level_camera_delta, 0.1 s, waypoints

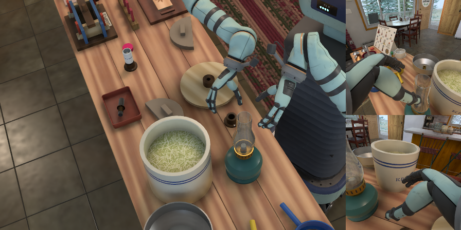R 40 1211 897, 17 79 -58, -96 0 -28, 70, tips 13 -2 104, 18 81 105, 3 80 105. L 124 1059 761, -65 76 -1, -2 0 100, 70, tips 13 2 104, 18 -81 106, 3 -81 106. Base. Camera 1367, -8 81 58, 99 10 0

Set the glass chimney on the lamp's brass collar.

R500500500500500500501t500500500i500499500m500501500 L539457500501502500501t500501500i500500500m500500500 B499499500
